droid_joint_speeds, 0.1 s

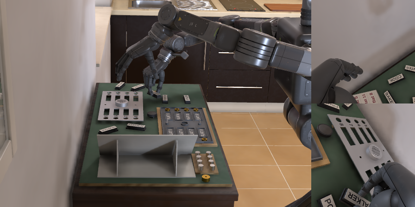R joints 77 61 -83 95 81 -46 1, 533 -281 50, 0 0 -100, 84 55 0, 6, tips 15 30 124, 16 60 126, 6 44 70, -10 40 61, -21 39 56. L joints 114 35 -99 84 79 -72 52, 604 169 271, 0 0 -100, -100 0 0, 96, tips 15 12 123, 21 -106 124, 4 -106 125, -13 -107 122, -28 -104 102. Torso joints 282. Base. Camera 607 1761 804, -4 -93 -37, -100 3 3

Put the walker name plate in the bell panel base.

[-0.11, -0.27, 0.26, -0.07, 1.05, -0.42, -1.80, 1.00, 0.000, 0.000, 0.000, 0.000, 0.000, 0.000, 0.000, 0.000, 0.000, 0.000, 0.000, 0.000, 0.000, 0.000, 0.000, 0.00, 0.00, 0.00, -0.01, 0.00, 0.00, 0.00, 0.00, 0.000, 0.000, 0.000, 0.000, 0.000, 0.000, 0.000, 0.000, 0.000, 0.000, 0.000, 0.000, 0.000, 0.000, 0.000, 0.000, 0.000, 0.000, 0.00]
